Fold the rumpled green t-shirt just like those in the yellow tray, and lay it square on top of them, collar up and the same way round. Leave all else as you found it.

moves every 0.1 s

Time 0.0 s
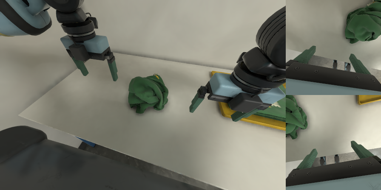C550 R550565286500600501597500475110e618524251 L458556319500600499597500475110e386514297 E514550

hold
E491498
E467493
E434486
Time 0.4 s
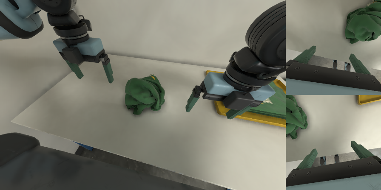C549 R545565290500600501598500483110e616524260 L452556316500600499598500482110e382514288 E510549

E402479
E379475
E370473
E376474
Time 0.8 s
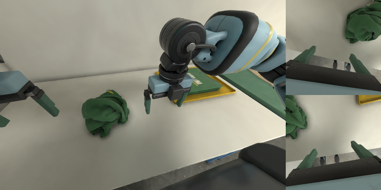C543 R510567305499600500594501533110e586526314 L416559281500600500594500533110e368517222 E480543

E398478
E432485
hold
hold
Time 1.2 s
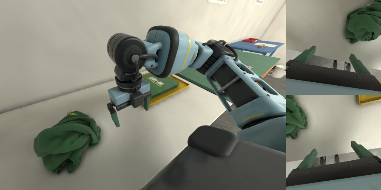C539 R487569305499600500580501559110e557527336 L404560255500600500580500559110e376518184 E463539

hold
hold
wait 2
R501500501
R506498507
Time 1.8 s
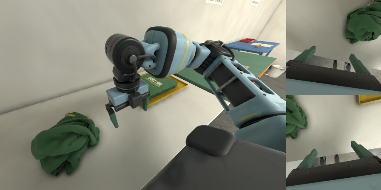C539 R487569305499600500580500560110e557528336 L404560254500600500580500560110e376518183 E463539

R511497514
R515495520
R518494524
R521494527
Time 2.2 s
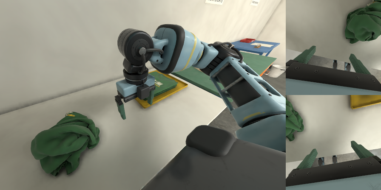C539 R493567313499600500580501560110e566529336 L404560254500600500580500560110e376518183 E463539

R524494530
R526492533e531501494
R527491535
R528491536
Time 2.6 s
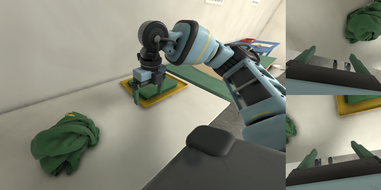C539 R504563327499600500580501560110e579530333 L404560254500600500580500560110e376518183 E463539

R529492538
R530491539
R530491539500500500500
R530491538e516498493
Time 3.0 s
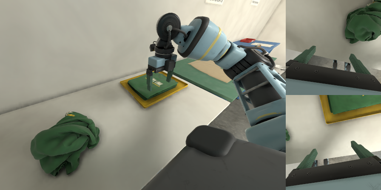C539 R518559345499600500580501560110e589533330 L404560254500600500580500560110e376518183 E463539

R529491538
R528491537
R527493535
R525493533
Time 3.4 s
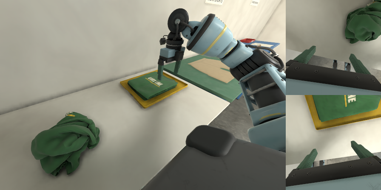C539 R530556361499600500580501560110e593533328 L404560254500600500580500560110e376518183 E463539

R524493532
R522493529
R519494525e498493500
R516495521
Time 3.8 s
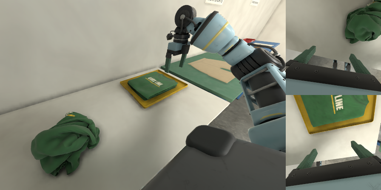C539 R540553374499600500580501560110e593531328 L404560254500600500580500560110e376518183 E463539

R512496517
R507498509
hold
hold
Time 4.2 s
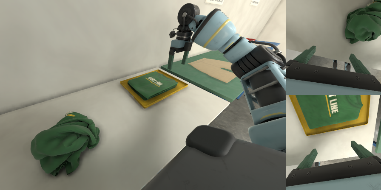C539 R544551378499600500580501560110e593530328 L404560254500600500580500560110e376518183 E463539

hold
E502501
R500500501 E518505
E547512
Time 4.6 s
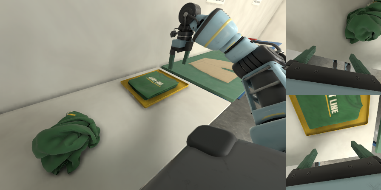C539 R547551377499600500581500559110e595530326 L404560256500600500581500559110e376518186 E464539

E581521
E607527
E619530
E613528
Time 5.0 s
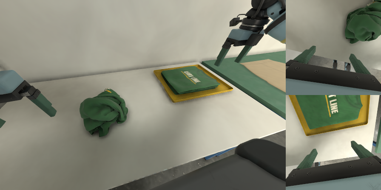C545 R602549347499600501598500522110e625528281 L422558291500600499598500522110e368516238 E487545

E590523
E555514
hold
hold
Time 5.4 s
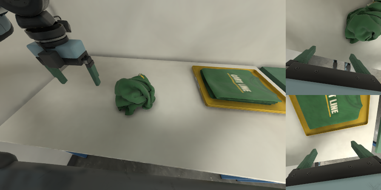C550 R632547310500600501600500491110e635527240 L445556312500600499600500491110e377514278 E505550

hold
hold
hold
hold
L510507500500500500473
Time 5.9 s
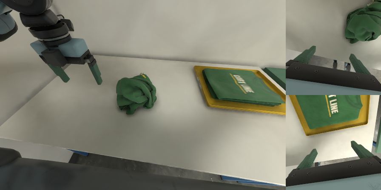C550 R633547309500600501599500490110e635527239 L446556313500600500599500490110e378514279 E506550

L520514500
L529520500
L534523500
L537526501e526501520
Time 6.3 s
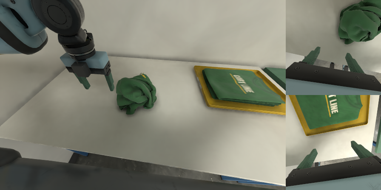C550 R633547309500600501599500490110e635527239 L459566313500600499599500490083e385515286 E506550

L539526501
L539525500
L536525500
L530521500
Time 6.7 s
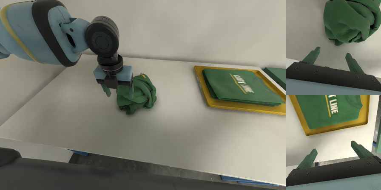C550 R633547309500600501599500490110e635527239 L476577313500600499599500490083e399517295 E506550

L523516500501501499500
L512508500
L503502500
L500500500
hold
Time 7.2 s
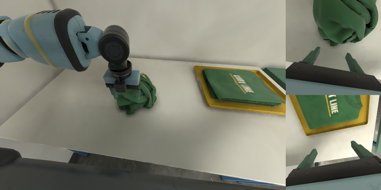C550 R633547309500600501599500490110e635527239 L480580313500600500599500489083e405519298 E506550

L500502500500500500492
L500510500e502502501
L500520501e502505502
L501529501
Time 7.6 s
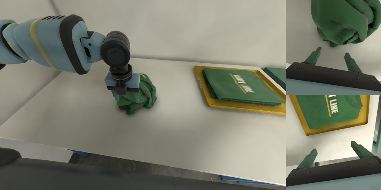C550 R633547309500600501599500490110e635527239 L480584313500600500599500489075e405520299 E506550

L501535501
L500537501
L500536501
L501531500
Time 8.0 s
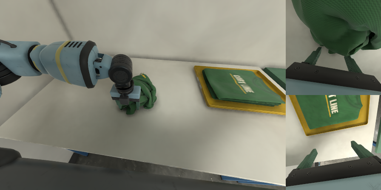C550 R633547309500600501599500490110e635527239 L481600313500600500599500489075e406529301 E506550

L501525500e505511503
Re500498499 L500513500
L500503500
hold
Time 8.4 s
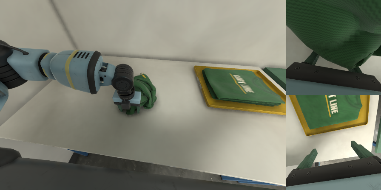C550 R633547309500600501599500490110e635526239 L481607313500600500599500489075e407531302 E506550

hold
hold
hold
L500500500500500500460
L500500500500500500460
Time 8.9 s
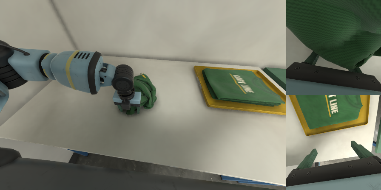C550 R633548309500600501599500490110e635526239 L481607313500600500599500489069e408532302 E506550

L500500500500500500460
L500500500500500500490
L500500500500500500490
L500501500500500500490
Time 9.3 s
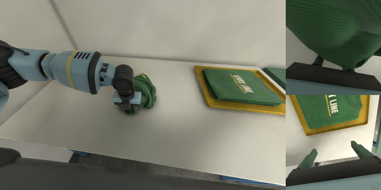C550 R633548309500600501599500490110e635526239 L481607313500600500599500489044e408532302 E506550

L500501500500500500490
L500500500500500500490
L500500500500500500490
L500500500500500500490
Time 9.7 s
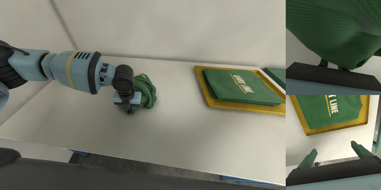C550 R633548309500600501599500490110e635526239 L481607313500600500599500489024e408532302 E506550

L500500500500500500490
L500500500500500500492
L500500500500500500493
hold
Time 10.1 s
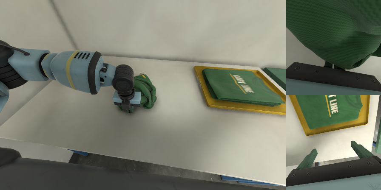C550 R633548309500600501599500490110e635526239 L481607313500600500599500489006e408532302 E506550

hold
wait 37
R497501499501499500500 L500493502501500500500
R495501499 L500485503503500500500
R495501498502499500500 L499480504504500499500
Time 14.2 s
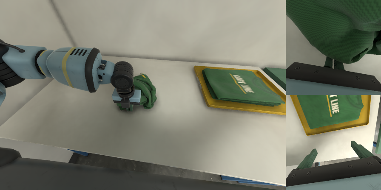C550 R632548309500600502600500491110e635527238 L481603314500600503599500489006e407530301 E506550

R494502497503498500500 L499478505504500499500
R493503497503498500500 L499476505504500500500
R492503497502497500500 L500473505504500500500
R492502497503497500500 L499471506505500499500
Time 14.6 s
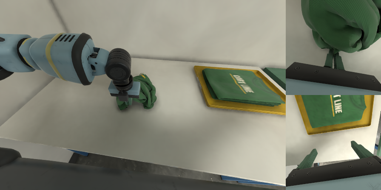C550 R628549307500600506600500495110e636528235 L480592316501600510599500489006e405524300 E506550

R491502497503497500500 L499469506506500499500
R490503496503497500500 L499467506506500500500e497481494
R490503496504497500500 L499465507506500500500e498479493
R490503497504497500500 L499463508507500499500e497480492
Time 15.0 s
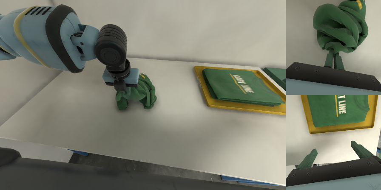C550 R624550306500599512600500500110e638529231 L480577319502598519599500489006e403516297 E506550

R490503497504497500500 L499462507507500499500e497482492
R489504497504497501500 L498461507507500500500e497480491
R489504496504496501500 L498459508507500500500
R489504496505496500500 L499457508508500499500
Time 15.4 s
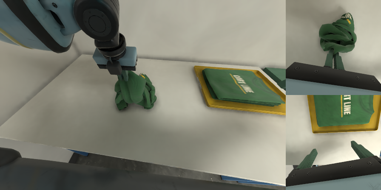C550 R619552304499598518600500505110e639531227 L479559323503595530599500489006e402508293 E506550

R488504497505496500500 L499457508509500498500
R488504497505496501500 L499456509510502498500
R488504497505497501500 L499455509511503497500e495494494
R487504497505497501500 L499453509512503497500e495496495
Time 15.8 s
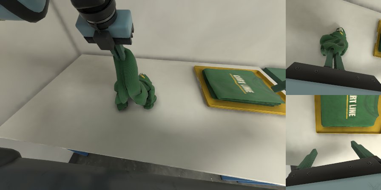C550 R614554303497597526599500510110e640533223 L479539327508589544599498486006e400503289 E506550

R487503497505496502500 L499453509512503497500e496498497
R487503497505496502500 L499452509512504497500
R487504497505496502500 L499453509512504497500
R487505497505496501500 L500452508513503496500e499496497
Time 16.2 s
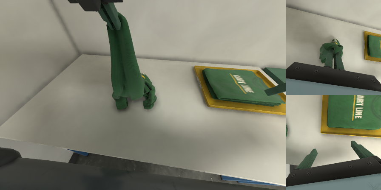C550 R608555302493594533599502517110e641534219 L478517331515579560598496480006e399500287 E506550

R487505497505496501500 L500452508513503496500e500497498
R487504497505496502500 L499453509512503497500
R487504497505496502500 L499451508512503497500e502494497
R488504497505496502500 L499452507512504496500e503497500
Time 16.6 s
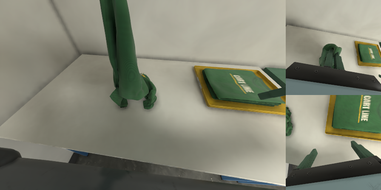C550 R602557300489591540597502523110e641536215 L478496334523566572596495474006e399498286 E506550

R488504498505497501500 L499453508512504496500e503496499
R488504498505497501500 L499454508512503497500e506497501
R488504497505496502500 L499454507512503497500e507497501
R489504497505496502500 L500455506512503497500
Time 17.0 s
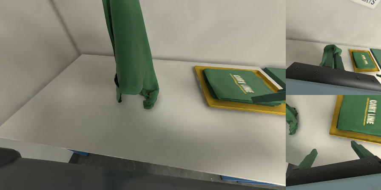C550 R597559299485587546596502528110e641537211 L477475338530551581595495468006e402496286 E506550

R489503498505497501500 L499456506512503497500e506494499
R489503498505497501500 L499457505511503497500e509497502
R489504498504497501500 L499460506510502497500
R490503498504497502500 L499461505510502497500e510497502
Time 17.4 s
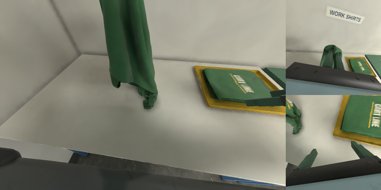C550 R592561298481584551595501532110e641538208 L477457340535536586593497464006e406493286 E506550

R491503498504497502500 L499461504511503497500e509498502
R491503499504497501500 L499465505510503497500
R492503499504497501500 L499466504509502497500
R492503499503497501500 L499467503508502497500
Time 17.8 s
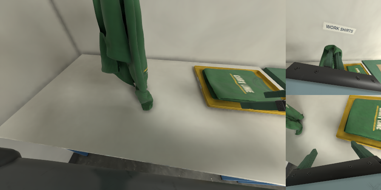C550 R588562298477580555593501537110e641538205 L477441342540523589591498460006e410491286 E506550

R493503499503498501500 L500470503508502498500
R493502499503498501500 L499473503507502498500e511498502
R494502499503498500500 L499476502506502498500
R495502499502498500500 L499479503506501498500
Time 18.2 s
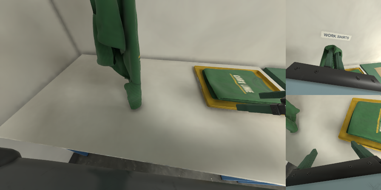C550 R585563297475578558592500540110e641539203 L476430344543513589590500457006e414489285 E506550

R496501499502499501500 L500481502506501498500
R497501500 L499489501
R499501500
hold
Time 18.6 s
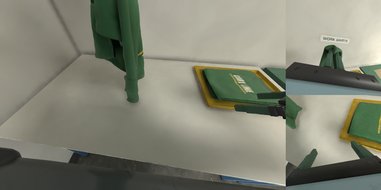C550 R584563297474577559592500540110e641539203 L476426344544509589590500456006e416488285 E506550

hold
hold
hold
hold
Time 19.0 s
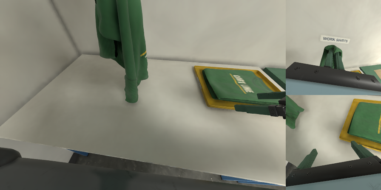C550 R584563297474577559592500540110e641539203 L476426344544509590590500456006e415488285 E506550

R500499500 L500499499
R500495500e500496500 L500495498e504498502
R500490500e500489499 L501489498e507495503
R500485500e500483498 L501484498501500500500e508490503
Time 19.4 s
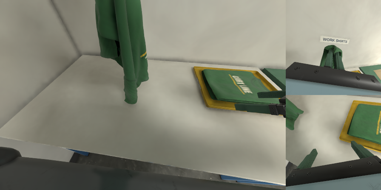C550 R585563298474576559592500540110e641540203 L476425344544509590590500456006e417489286 E506550

R500480500e500480499 L500479498e509485502
R500474500501500500500e500478499 L500474498e510480499
R500472499e500477499 L500471498e510477497
R500474499e500477500 L500473498501500500500e508478497
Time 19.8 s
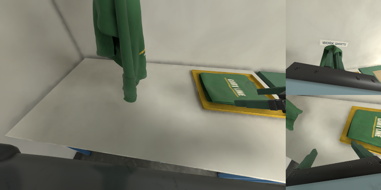C550 R585561301474576560592500540110e641540206 L476423346544508590590501456006e422490288 E506550

R500477500e500478500 L500477498e505480498
R500481500500500499500e500479499 L500480499e502482498
R500479500e500479499 L499479499e502481498
R500476500e500478499 L499475498e504478496
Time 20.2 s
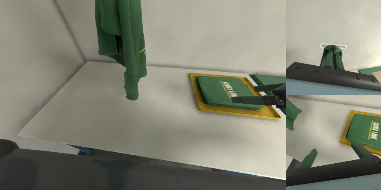C550 R585562305474576560592499540110e642541210 L477424349544507590590501456006e424492291 E506550

R500476499501500500500e499477498 L500475497e504478495
R500478499e499478497 L500477498501500500500e503480495
R500479500e499480499 L500479498e502481495
R500480500e499481499 L500480499e503481494
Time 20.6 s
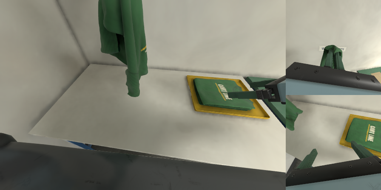C550 R586562311474575561592499540110e642542215 L477424354544507590590501456006e426493295 E506550

R500483499e499482498 L500482499e502483495
R501482499e499483499 L500482499e503482493
R500484500e499485499 L500482500e503483492
R500484500e498486500 L500484502e505484491
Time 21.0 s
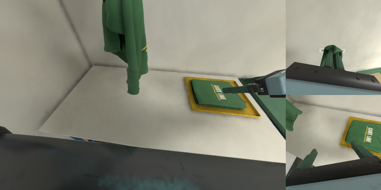C550 R587565318474575561592499540110e643544223 L478426362544507590590501456006e429495299 E506550

R500486501499500500500e498488501 L501487504e506485490
R500491501e497490500 L501494507499500500500e506489490
R500499501498500500500 L501500510498500500500e507495493
R500504501 L501506509
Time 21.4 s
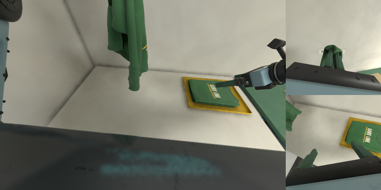C550 R588570329474577559591500540110e642547233 L480432375544508589590501456006e433497305 E506550

L501509509
hold
L499492493
R500498498
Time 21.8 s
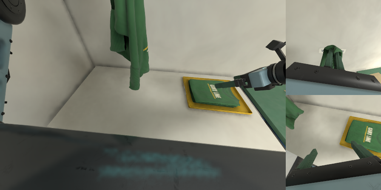C550 R588569328474577559592500540110e642547233 L479432375544509589590501456006e433498305 E506550

hold
hold
hold
E501499
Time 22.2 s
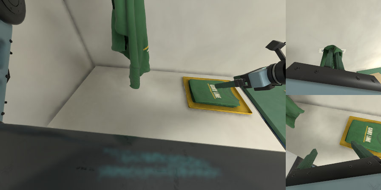C550 R588570328474577559592500540110e642547233 L479432375544509589590500456006e433498305 E506550

E506484
E517456
E529425
E537405
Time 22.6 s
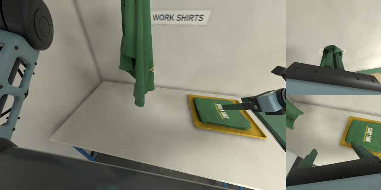C538 R595574318479577561594500533110e642552219 L491436374551509586586500449006e439502307 E510538

E537406
E528427
hold
hold
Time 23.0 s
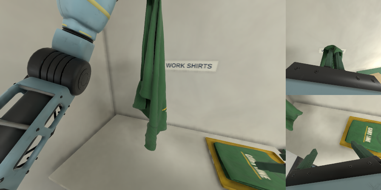C521 R605580304486577563598500522110e640558200 L508443371560509579579501439006e448509312 E517521

hold
hold
hold
hold
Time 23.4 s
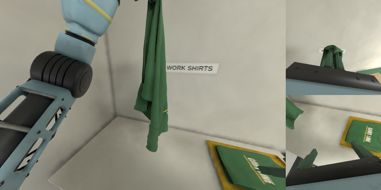C520 R605581304486577563598500521110e640559200 L508443371561509579579501439006e449509312 E517520

L500499499
hold
hold
hold
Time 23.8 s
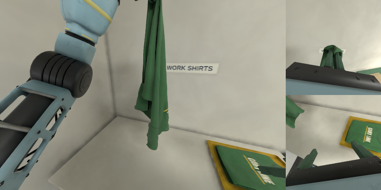C520 R605581304486577563598500521110e640559199 L508443371561509579579501439006e449509312 E517520

hold
hold
hold
hold
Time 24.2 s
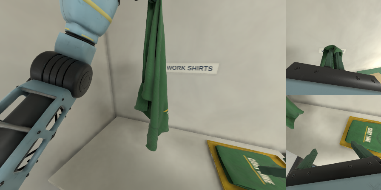C520 R605581304486577563598500521110e640559200 L508443371561509579579501439006e449509312 E517520

hold
hold
hold
hold
